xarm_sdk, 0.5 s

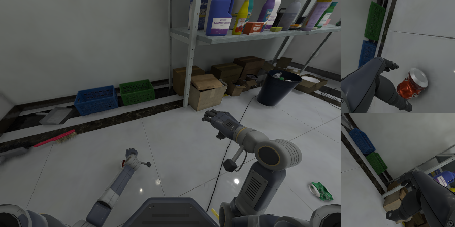R 441 -178 516, 57 0 -82, 67 57 47, 80, tips 15 0 124, 21 94 125, 4 94 125, -13 94 122, -27 93 108. L 497 285 91, -2 44 -90, -100 -3 1, 96, tips 15 11 123, 21 -101 126, 4 -106 126, -13 -106 121, -28 -104 102. Base. Head 0 42. Camera 115 0 893, 74 0 -67, 0 -100 0
right.set_servo_cartesian([440.8, -178.0, 515.8, 150.0, 19.1, 119.8])
right.set_gripper_position(704)
right.move_thumb(15.1, -0.5, 124.4)
right.move_index(21.4, 94.1, 125.4)
right.move_middle(4.0, 94.1, 125.2)
right.move_ring(-12.7, 94.2, 121.9)
right.move_little(-27.2, 93.1, 107.7)
left.set_servo_cartesian([496.7, 284.9, 90.8, 179.7, 26.1, -88.5])
left.set_gripper_position(850)
left.move_thumb(15.2, 11.3, 123.2)
left.move_index(21.1, -100.6, 125.8)
left.move_middle(4.1, -105.6, 125.5)
left.move_ring(-12.6, -106.2, 121.4)
left.move_little(-28.1, -103.6, 102.3)
base.move(0.0, 0.0, 0.0)
head.move(0.0, 42.1)

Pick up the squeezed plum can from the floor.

right.set_servo_cartesian([440.8, -178.0, 515.7, 150.0, 19.0, 119.8])
right.set_gripper_position(709)
right.move_thumb(15.3, -0.7, 124.4)
right.move_index(21.4, 93.6, 125.3)
right.move_middle(4.0, 93.7, 125.2)
right.move_ring(-12.7, 94.1, 121.8)
right.move_little(-27.7, 95.0, 107.0)
left.set_servo_cartesian([497.2, 293.5, 59.3, 180.2, 26.1, -88.3])
left.move_thumb(15.3, 11.3, 123.2)
left.move_index(21.3, -104.6, 124.5)
left.move_middle(4.1, -105.8, 125.5)
left.move_ring(-12.8, -105.9, 121.1)
base.move(0.1, 0.0, 0.0)
head.move(-0.1, 42.0)
